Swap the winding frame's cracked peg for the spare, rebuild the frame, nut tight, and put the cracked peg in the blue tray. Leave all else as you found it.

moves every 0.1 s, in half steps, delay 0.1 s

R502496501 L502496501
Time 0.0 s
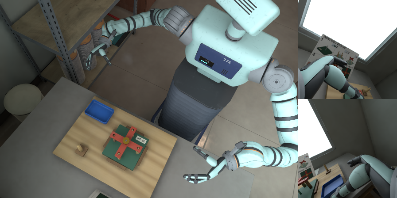C563 R464712401528536411405500470081t513490603i518589604m503590605e533710489 L556678283410520539536484592080t513510603i518411604m503411605e669699300

R502492501e497490505 L503492502
R502480501e494470513 L503478502e503478502
R503464502499500502500e491452516 L503462502499500502500e504460505
R503452502e490442518 L504452505e503450507
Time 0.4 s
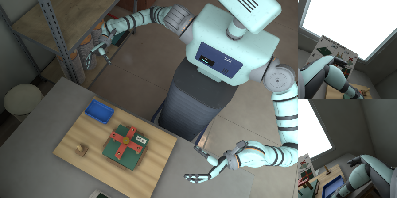C563 R464709401528536411405499470081t513490603i518589604m503590605e532706491 L556675283410520539536484592080t513510603i518411604m503411605e670697300

R502446504e486436520 L504446505e502444504
R503450502e487440515 L502448501e500446503
R500456500e490450510 L501456498e501452506
R500460500e493454507 L501462498e501456508
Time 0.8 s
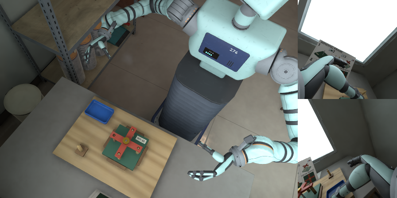C563 R464697401528536411405499470081t513490603i518589604m503590605e529690495 L556663283410519539536484592080t513510603i518411604m503411605e670682301

R502458501e494452508 L502460501e501454508
R502456501e494450508 L502458501e500454507
R504456501e491450509 L502458501e501454506
R502462501e493454507 L503462500e501458506
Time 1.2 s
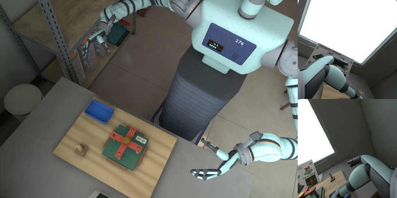C563 R464688401528536411405499470081t513490603i518589604m503590605e528682497 L556655283410519539536484592080t513510603i518411604m503411605e670674302

R500464500e494456505 L503464500e501460506
R503468500e495458504 L500470500e500462507
R502480501e499468502 L501482498e501472508
R502492501501500498500 L503494500501500498500
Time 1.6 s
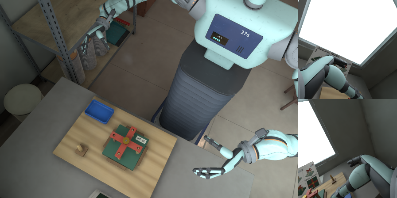C563 R464682401528536411405499470081t513490603i518589604m503590605e527672498 L556648283410519539536484592080t513510603i518411604m503411605e670665303

hold
hold
hold
hold
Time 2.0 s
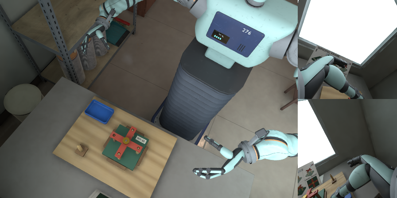C563 R464682401528536411405500470081t513490603i518589604m503590605e527670498 L556649283410520539536483592080t513510603i518411604m503411605e671663304

B502498501
B509490505
B520479511
B529470516
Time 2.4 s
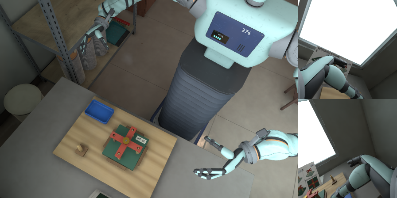C563 R462680399529536411405499469081t513490603i518589604m503590605e524670497 L556648282409519538535484592080t513510603i518411604m503411605e669663304

B535464518
B537461519
B535463519
B530469517
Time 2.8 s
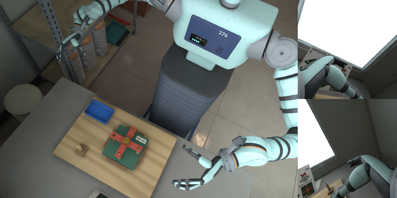C563 R435683384535536413407501463081t513490603i518589604m503590605e492670486 L535649273408520532529483594080t513510603i518411604m503411605e650663303

B522478512
B511489506
hold
hold
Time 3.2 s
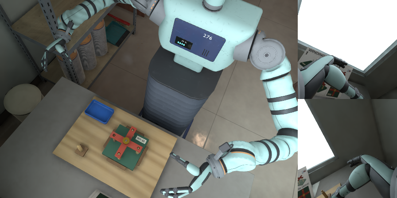C563 R429682378537536414408500461081t513490603i518589604m503590605e482670482 L532648270407520530527483595080t513510603i518411604m503411605e645663303

hold
hold
hold
hold
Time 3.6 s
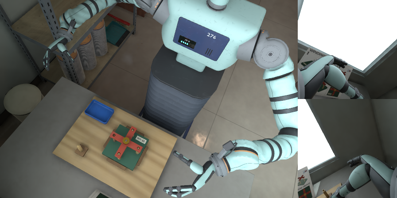C563 R430681379536536414408500461081t513490603i518589604m503590605e482670482 L533648270407520530527483595080t513510603i518411604m503411605e644663302

hold
hold
hold
Lm500502500
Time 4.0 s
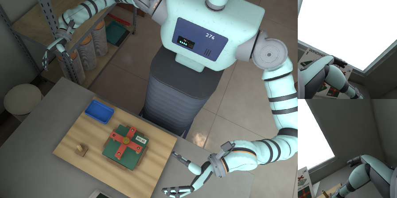C563 R429682379536536414408500461081t513490603i518589604m503590605e482670482 L532648270407520530527483595080t513510603i518411604m503411605e644663302

Li498500500m500517498
Li496500500m500540486
Li496500500m501547466
Li497500500m502534461
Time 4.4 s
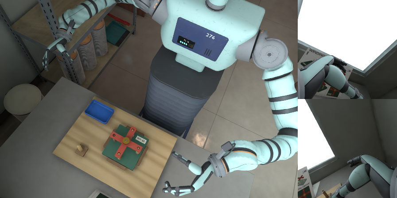C563 R429682379536536414408500461081t513490603i518589604m503590605e482670482 L532648270407520530527483595067t513510603i514411604m504449591e644663302

Lm502514472
hold
Lm500501496
R503498500t500501500i500499500m500499500 L502498501t500499500i500501500
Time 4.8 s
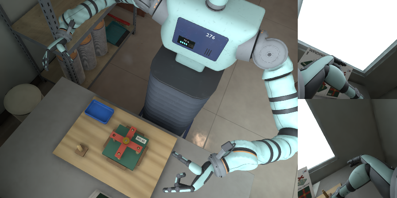C563 R429682379536536414408500461081t513490603i518589604m503590605e482670482 L532648270407520530527483595060t513510603i513411604m505463563e644663302

R524506481507504501500t500506501i500494501m500493500 L500522521497500492500t500494501i500506501m500500499
R560514454516506503500t500511501i500489501m500488500e489488501 L496554547494500479500t500488501i500511501
R583518440519506506500t500515501i500486501m500488500e515550473 L496572563494498474500t500485501i500515501
R585520436520510507500t500513500i500488500m500488500 L495578567494498471500t500487500i500514500
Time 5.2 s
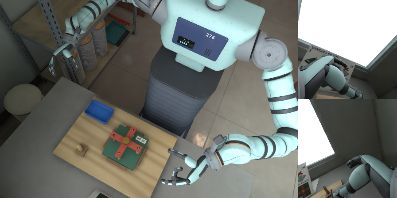C563 R440686370533545417407502464066t513500605i518578606m503579605e482673480 L531660279410533528524483596044t513500605i513423605m505463562e644667305

R583520434522512508500t500511500i500489500m500488500 L495578567494500471500t500488500i500513500
R582518433523510507500i500496500m500496500 L495578567494500471500t500487500i500512500
R582520433522510505500t502526496i500484498m500490499 L492580567492500469500t500491500i500507500
R582520436522510505500t500502500i500498500m500497500 L492580567492500469500t502475494i502523494m500500498
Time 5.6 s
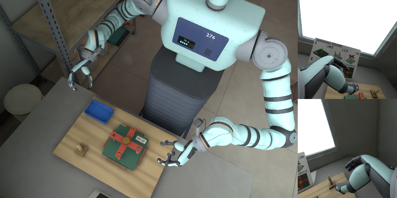C563 R458691355523560423404502473041t513515604i518566605m503569605e490693461 L530679293419554525519484597022t513485605i513437605m505463562e640675309

R583520434523510507500t501518497i500487498m500491499 L492578567492500469500t500499500i500502500m499500500
R583522434523508507500t499490501i500505500m500501500 L492578567492500469500t500496499i500505499m499500500
R583522434523508507500i500505500 L494580569492500469500t499508502i499491502m500500501e459536523
R586522434522508505500e546526394 L494580569493500468500e457536526
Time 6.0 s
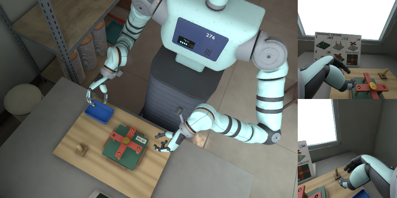C563 R476697340514573433402501481035t513517604i518563605m503565605e501705437 L529698308434572520515486598011t513478604i514445604m505463562e633684314

R586522434520508504500e517512404 L493584563495500475500i499495501e464538535
R583524434520508504500e503502408 L493588554496500486500e482536540
R582526436513506503500e500496418 L495592549498500493500e496532539
R580528437e511496435 L498594546e501526535
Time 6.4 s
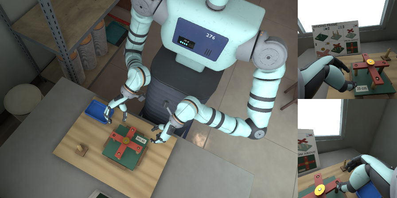C563 R494704325507582443401500487042t512512604i518567605m503566605e503706417 L527719320444581518513487598017t513482604i513440605m505463562e628692322

R559522456e517498459 L500570534e502518525
R526508485501498498500 L503528515
R504500501
hold
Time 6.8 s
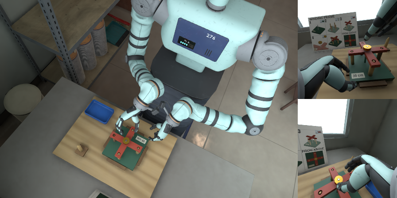C563 R502707319507582443401500487042t512512604i518567605m503566605e506706411 L527728324444581518514487598017t513482604i513440605m505463562e628694326

hold
hold
hold
R500496503 L500494500
hold
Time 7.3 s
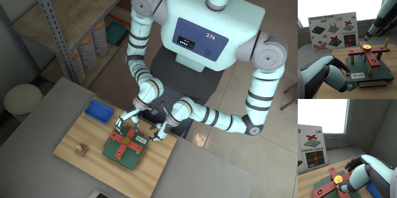C563 R502707319508582443401500487042t512512604i518567605m503566605e506706411 L527728324444581518514487598017t513482604i513440605m505463562e628694325

R499496502
hold
hold
R498508490525488508500 L477514496
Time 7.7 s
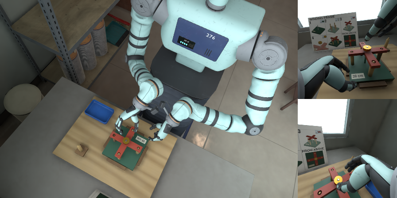C563 R502707319508582443401500487042t512512604i518567605m503566605e506706411 L527728324444581518514487598017t513482604i513440605m505463562e628694325

R497522479551478515500 L455530491500498500500
R497526473558476516500 L449536485
R497526473555476516500e500476429 L454536486e454498495
R498524477546478514500e484476439 L471528491
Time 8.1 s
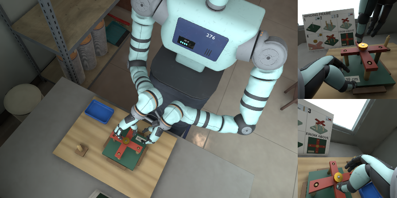C563 R501714314504598482405498469042t512512604i518567605m503566605e508702396 L517736321444581518513487598017t513482604i513440605m505463562e618695325

R499522486536484510500e490480457 L489520498
R501524496519492506500 L499516502
R502522501506498502500 L502516504
R500512503
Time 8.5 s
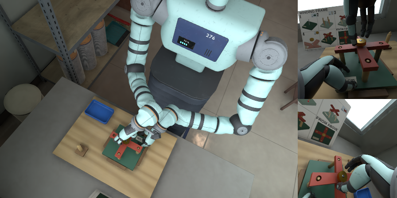C563 R500719313500600500408500462042t512512604i518567605m503566605e506699391 L515740321444581518513487598017t513482604i513440605m505463562e616695326

L500506503
hold
hold
R497502500t500504500i500497500m500498500 L500504503
R496504499498500499500t500509500i500492500m500492500 Li499499501
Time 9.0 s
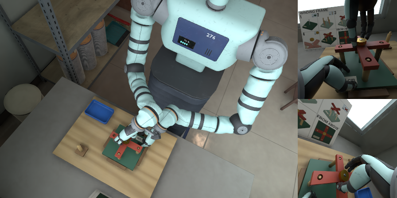C563 R500720313500600500408500462042t512512604i518567605m503566605e506700391 L515740320443581517513488598017t513482604i513440605m505463562e616695326

R497500500i500491500m500491500
Rt501509499i500495500m500498500 Li499498501
Rt502519495i499489498m500496499
Rt503529489i499484494m500493497 Li498498500
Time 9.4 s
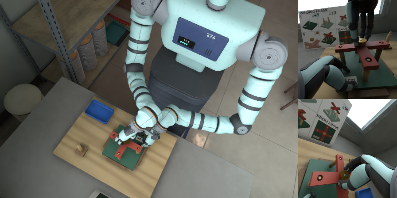C563 R500721312500600499408500462027t513520604i518558605m503560605e505700391 L515740320443581517513488598017t513482604i513440606m505463562e616695326

Rt503530488i499483494m500491497 Li498498500
Rt503531487i500480493m500490497
Rt502530487 L500504503
Li498497500
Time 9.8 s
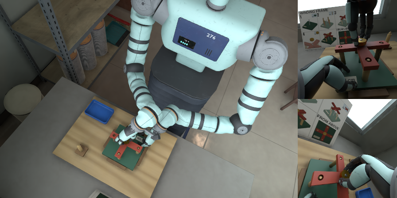C563 R500721312500600499408500462021t514523604i517556604m503557604e505700391 L515740320443581517513488598017t513482604i513440605m505463562e616695326

R497496503500492500500i498482493 L500504503
R496496502500454500500t501531486m501492497
R496496502500412500500e371480534
R497496503500394500500
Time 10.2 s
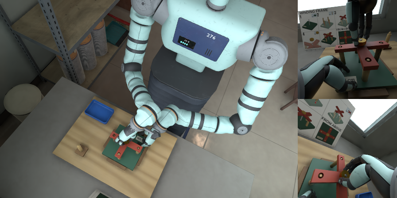C563 R500721312500600500415500448020t515523604i517556605m503556604e499699394 L515740321443580517513488598018t513482604i513440605m505463562e616695326

R496498505501392498500t500529487
R496498505501390498500
R496496502501398498500t499528488i500483494 Li499498501
R496496502500438497500
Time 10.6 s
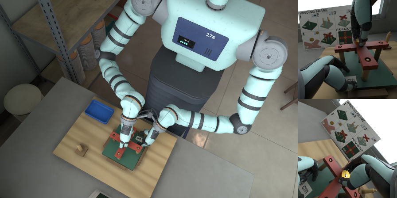C563 R500721313500600501489501401020t515524604i517556605m503556604e465685400 L515740321443581517513488598018t513482604i512439605m505463562e616695326

R494496500498478499500
Rt498527488i499484494m501492497
R497496500t498527489
R497496500501494498500t498525490i499485495m500493498
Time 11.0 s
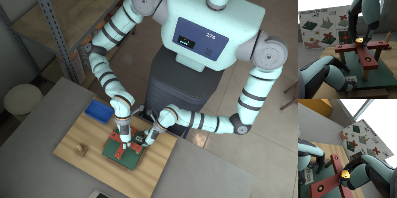C563 R500721313500600500508500400020t515524604i518555605m503557604e463683401 L515740321443581517513488598018t513482604i513440606m505463562e616695326

R497498500501454498500t498523491i499486495m500493498
R496498502500412500500t498522492i499487496m500493498
R494498500500396500500i499488496
R493498499500392500500t500521493
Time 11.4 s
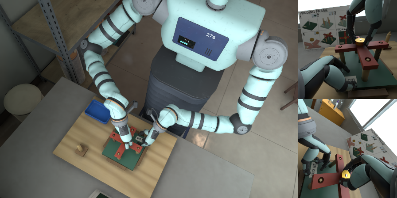C563 R500721314500600501550501414021t512524604i518556605m503558605e456673397 L515740321443581517513488598018t513482604i513439606m505463562e616695326

R494498498500392500500t500520493i499489496m501493498e508474441 Li498498500
R495498496501392498500
R495498496501390498500
R497498497500390500500
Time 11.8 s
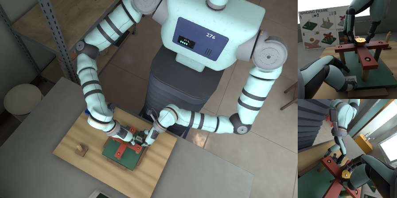C563 R499721314499600501595501468021t513524604i518556605m504558605e458669387 L515740321443581517513488598018t513482604i513439606m505463562e616695326

R498498496500392500500 Li498498499
R500498497502392501500
R501498498500392503500t500518494 Li499498500
R503498497500390503500
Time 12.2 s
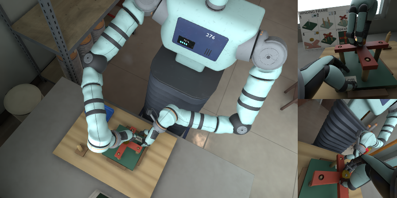C563 R499721313500600500587500549021t512524604i518556604m504558605e470663369 L515740321443581517513488598018t513482604i512439605m505463562e616695326

R503498497500390503500
R504498498500390503500
R503498500500390503500e538484474
R503496500499392502500e513476482
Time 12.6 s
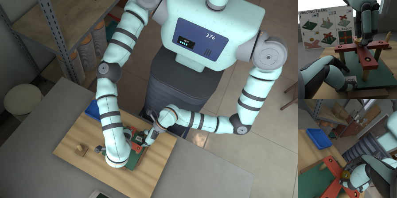C563 R499721312500600499512501599021t513524604i518556604m504558605e485658356 L515740321443581517513488598018t513482604i513439605m505463562e616695326

R504498501502392501500e499476492
R503498503502390501500e489482498
R503498503500390500500
R502498504500392500500t500515496i499492498m500495498e468520525 Li498497501
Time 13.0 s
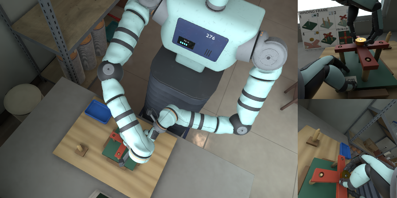C563 R499721312500600499434501575021t512523604i518556604m504558605e482655356 L515740320443581517513488598018t513482604i513440605m505463562e616695326

R503498505500392500500t500505499i500497500m500498500
R502498504500398500500t500500499i500501500m500501500
R499498504499438502500t499499500i500501500m500502500
R499498504499480502500t499499500i500502500m500502500
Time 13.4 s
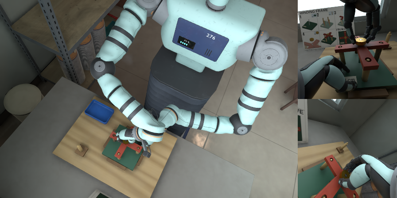C563 R500721312501600499400501510024t514521604i518557605m504558605e475663365 L515740321443581517513488598018t513482604i513440605m505463562e616695326

Rt498499500i500503500m500503500
Rt498494500i500506500m500506500
Rt498491499i500508500m500507500
Ri500506500m500505500
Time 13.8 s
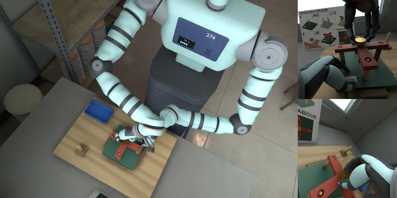C563 R500721312500600499400500506030t513518604i518560605m504562605e474663365 L515740321443581517513488598018t513482604i513440606m505463562e616695326

Rt500496500
R500498500500510500500 Li499497500
R500500500500554500500
R500500503500596500500
